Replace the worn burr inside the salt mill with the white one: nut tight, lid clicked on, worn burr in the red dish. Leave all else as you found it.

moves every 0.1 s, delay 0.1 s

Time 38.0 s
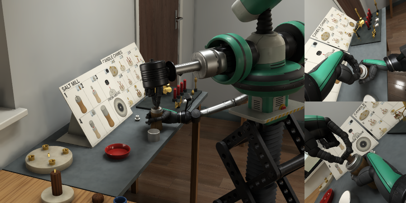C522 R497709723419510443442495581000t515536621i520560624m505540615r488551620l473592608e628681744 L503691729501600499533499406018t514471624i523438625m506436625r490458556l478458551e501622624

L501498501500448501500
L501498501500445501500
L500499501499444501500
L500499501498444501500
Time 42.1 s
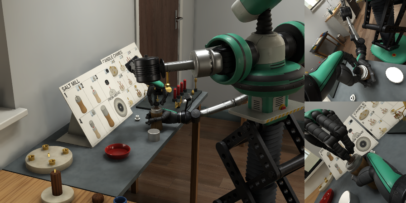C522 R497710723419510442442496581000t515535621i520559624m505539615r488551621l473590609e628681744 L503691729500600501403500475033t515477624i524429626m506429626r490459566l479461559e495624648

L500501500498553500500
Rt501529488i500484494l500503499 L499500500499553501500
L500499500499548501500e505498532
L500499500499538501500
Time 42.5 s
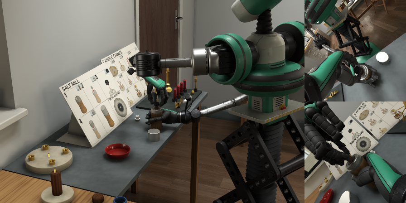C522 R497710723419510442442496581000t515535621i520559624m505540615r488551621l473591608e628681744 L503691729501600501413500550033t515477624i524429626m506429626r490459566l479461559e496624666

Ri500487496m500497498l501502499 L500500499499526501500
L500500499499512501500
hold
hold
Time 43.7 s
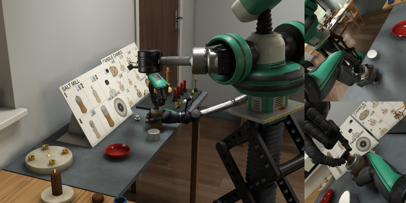C522 R497710723419510442442496581000t515535621i521558623m505540615r488550619l473594607e628681744 L503690729500600500440500580031t515476624i524431626m506431626r490459566l479461559e497624673

L500500500500497500500t500494500i500501500m500506500
L500499500500496500500m500506500
L500499500500495500500t500499500i500501500m500501500
L501500500500493500500t501494498i499505499m500503498r500500499
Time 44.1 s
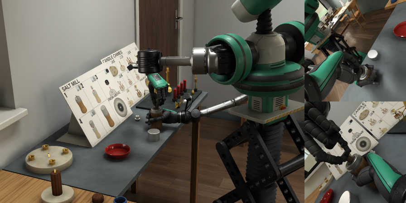C522 R497710723419510442442496581000t515535621i521558623m505540615r488551620l473594607e628681744 L503690729500600500436500577021t515471625i524434626m506437626r490459566l479461559e497624672

L501500500500490500500t502488496i499508498m500506496r500500497l501499498
L500499499501479500500t502483494i499509497m500509496e497498489
L500499499501462500500t502484495r500500497l501500497
L501499499500450500500t502485496r500500497l500500498
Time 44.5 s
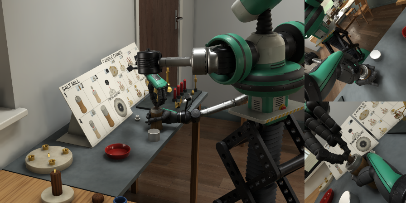C522 R497709723419510442442496581000t515535621i521558623m505540615r488551620l473594607e628681744 L504690729500600500427500568018t515470624i524436625m506438625r490459564l479461558e497624670

L501499499500445500500t503483495i498509498r500500497l500500498e496500459
L501499499500444500500m499508497r500500497l500500498
L501499499500444500500r500500497l501499498
L502499499501443500500l501499498
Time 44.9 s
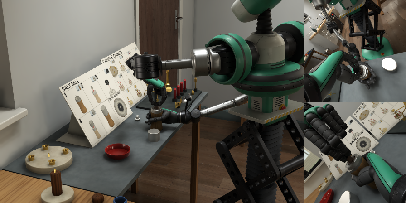C522 R497710723419510442442495581000t515535621i521558623m505540615r488551620l473594607e628681744 L503691729499600499400499492018t514470624i524437625m506438625r490460560l479461555e495624653

L502499499501443500500r500499497l500499498e509492449
Rr500497499l500503499 L502499499501446500500
L502499500501452500500
L502500500500456500500t504482494r499499499l500499499
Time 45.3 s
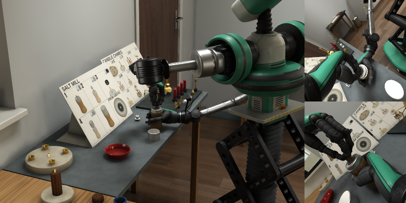C522 R497709723419510442442495581000t515536621i522558623m505540615r488551620l473595607e628680744 L503690729500600499438499421018t514470624i523437625m506439625r490459557l479459552e498621633

Ri499485495m500496496r500496498l499498501 L501499500500458501500
L502499500500460501500
L502499500501461500500
Rl500497501 L502499500501460500500
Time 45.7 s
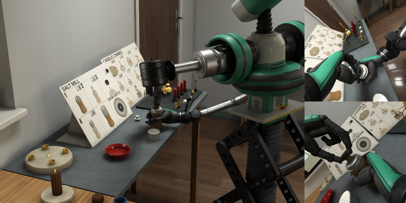C522 R497709723419509442442495581000t515536621i522558623m505540614r488551619l472595607e628680744 L503690729500600499496499400018t514470624i523437625m506439625r490458556l478458551e501621624

Ri498486496 L502499501500459501500
L502499501500457501500
Rl501494502 L501499501500451501500e488502530
Ri500483494 L501499501500446501500
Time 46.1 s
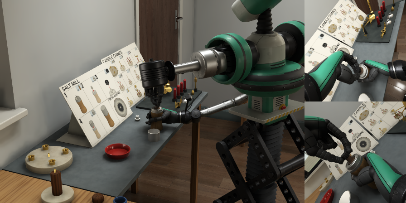C522 R497709723419509442442495581000t515536621i521559624m505540614r488550619l472592608e628680744 L503691729501600500553499415018t514470624i523437625m506439625r490458556l478458551e500622626

L501498502499444501500
Ri499486495l499500500 L501499502499444500500
Ri498488496 L501499501499444500500
L501499501499447501500e500511552
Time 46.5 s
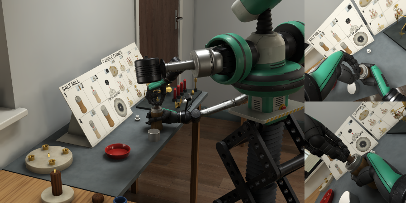C522 R497709724419509442442496581000t516535621i522558623m505540614r488550619l472588610e628681744 L503691729501600501598499480018t514470624i523437625m506439625r490458556l478458551e496625646

Ri499485495l501500500 L501498501498458501500
L501498501499471500500
L501499500499485500500t505483495m500507497r500499499
hold
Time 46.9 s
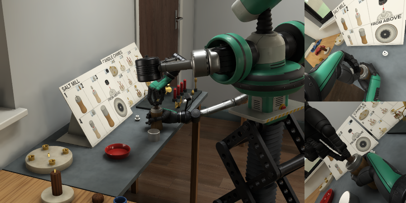C522 R497709724419510442442496581000t516536621i520558623m505540614r488550619l471589609e628680744 L503690729500600501591500541018t514470624i523436626m506438625r490458556l478458551e496629662

hold
L501498501500500500500
Ri500486496m500497498r501498499l501500500 L501499501500501500500t503489497i499506498m500505498
L500499501500504500500t501497500i500502500m500501500
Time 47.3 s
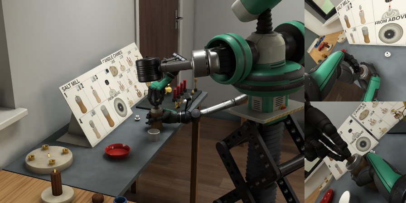C522 R497709724419510442442496581000t516536621i520558623m505540614r488550619l471589609e628680744 L504690729500600500589500545018t515470624i524436626m506438625r490457556l478458551e496629663

L500499500500513500500t500501500i500499500m500499500
L500499500500531500500t500501500i500499500m500499500
Ri500484495r500499500l501501500 L501499500501545500500t500502500i500498500m500498500e497487463
L502499499501551500500t500502500i500498500m500498500
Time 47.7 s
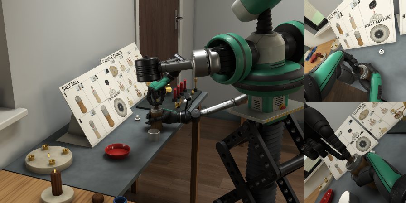C522 R497710724419510442442496581000t516536621i520559623m505540615r488550619l472590609e628680744 L503691729500600499599500515022t515472625i524434626m506436626r490457556l478458551e496628659

L502499499500552500500t500506499i500495499m500493499r500501502l500501501
L501499499500552500500t500504500m500493499r500502506l500500503
L501499500500552500500m500495500r500502506l501502505
L501500499500552499500m500499500r500500502l500501503
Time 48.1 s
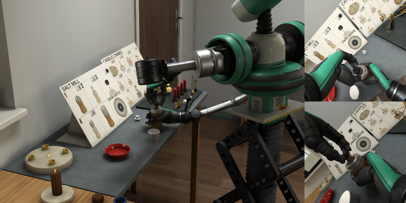C522 R497710723419510442442496581000t516536621i521559623m505540615r488550619l472591609e628681744 L504690729500600499581499442033t514477624i524430625m506429625r490459560l478459553e497624638

L500501499500551499500m500501500r500501503l501502503
L499500499501546499500r500501503l501501503
L500500499501541499500
L500500499501538499500r500500502l500500502
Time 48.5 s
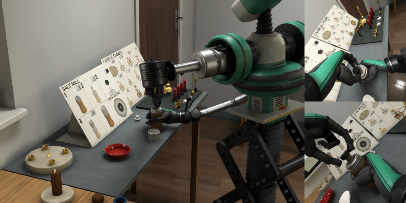C522 R497710723419510442442496581000t516536621i521559623m505540615r488550619l472591609e628681744 L504690729499600498523499403033t514477625i524429625m506429625r490460564l479461558e501621625

Rm500497499l500501500 L499499500501538499500
L499499500500538499500r500499501
L500500500500541499500e492499519
L500500500500545499500r500500501
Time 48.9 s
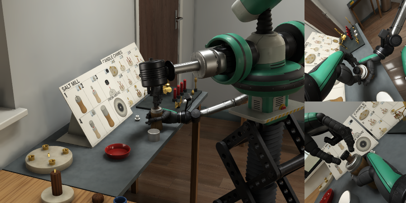C522 R497710723419510442442496581000t515536621i521559623m505540615r488550619l472592608e628681744 L503690729499600499467499406033t514477625i524429625m506429625r490460565l479461559e501621626

L500499501500549499500
L501500500500551499500
L500499501500552499500e491504546
L500500500499553499500
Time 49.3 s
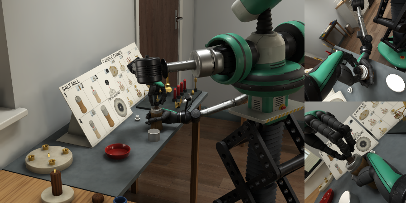C522 R497710723419510442442496581000t515536621i521559623m505540615r488550620l472592608e628680744 L503690729499600501413500451033t514477625i524429625m506429625r490460566l479461559e497622639

L500499500499553500500
L500500500499553500500e500501548
L500500500499552500500
L500499500499552501500
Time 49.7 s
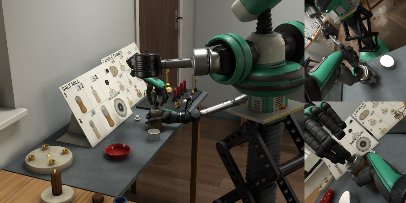C522 R497710723419510442442496581000t515536621i521559623m505540615r488550620l472592608e628681744 L503690729500600501404500526033t514477625i524429625m506429625r490460566l479461559e495624659

L500499500499546501500e505497532
L500499500499537501500
L500499500499523501500
L500500500499510501500
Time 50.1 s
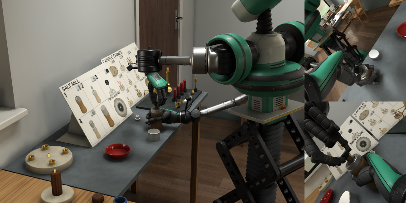C522 R497710723419510442442496581000t515536621i521559623m505540615r488550620l472592608e628681744 L503690729501600501436500577033t514477625i524429625m506429625r490460566l479461559e497623671

hold
hold
hold
L501500499500499500500t501496500i500502500m500503500
L501500499500498500500t501494500i500504500m500505500
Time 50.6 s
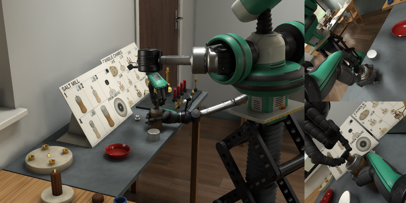C522 R497710723419510442442496581000t515536621i521559623m505540615r488550620l472592608e628681744 L503690729500600500440500580033t514477625i524429625m506429625r490460566l479461559e497623673

L500499499500497500500
L500499500500496500500t500495500i500503500m500505500
L500500500500495500500t500500499i500503500m500505500
L501500500500494500500i500503500m500502500
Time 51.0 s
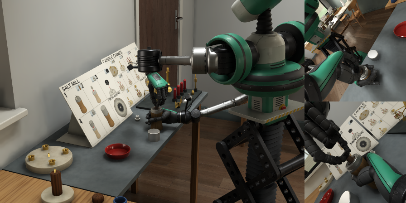C522 R497710723419510442442495581000t515536621i521559623m505540615r488551620l472592608e628681744 L503690729500600500436500577022t515472625i524433625m506435625r490460566l479461559e497623672

L500499500500491500500t500501500i500503501m500499500
L500499500500485500500t500501500i500504500
Ri500486495r500499500l500501500 L501500499500469500500t500498500i500500499m500503499
L501500499500454501500t501492498i499502498m500506498r500499498l500499498e495499470
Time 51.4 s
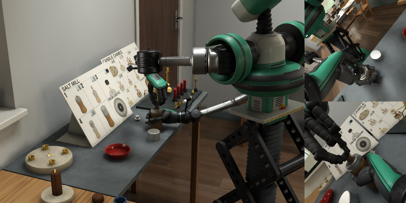C522 R497710724419510442442496581000t515536621i521559623m505540615r488551620l472592608e628681744 L503690729500600500422500563023t515473624i524436626m506434626r490460566l479461559e497623670

Ri499485495l500503499 L500499499500447500500t501490498i499503499m500506498r500500497l501500497
L501499499501445500500t501490497i499505499m500505498r500500497l501499497
Ri499487496r500497499 L501499499501444500500t502489497i499506499m500505498r500500497l501499498e500497451
Ri499486496l500502499 L501499500500444500500t502487497m500506498r500500497l500500498
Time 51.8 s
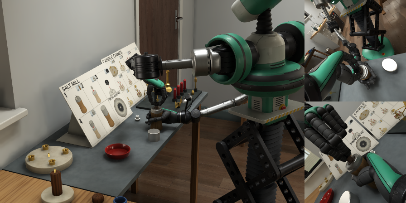C522 R497710723419510442442495581000t515536621i521558623m505540615r488551620l472595607e628681744 L503690729499600500401499489019t514471624i523437625m506438625r490460563l479460556e495624655

Rt500529488i499485495m500496496r500496498l500497501 L502499500501444500500t503485496i499506498m500506498r500500497l500500498
L502499499501445500500r500500497l500500498
L502499499501449500500t503483495i499508498m499508497r500499497l500499498
Rl499498501 L502499499500454500500r500499497l500499498
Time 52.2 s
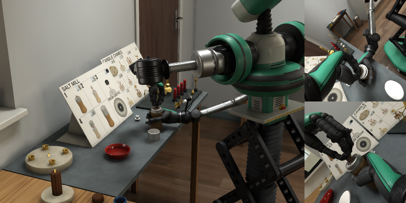C522 R497709723419510442442495581000t515535621i521558623m505540614r488550619l472592608e628681744 L503690729500600499440499420018t514471624i523437624m506438625r490460559l479460554e498622635

L502499500500458501500
L502499501501460501500
Rm500496498l501500500 L502499500501461501500i499507498m500507498r500499499l500499499
L502499500500461501500
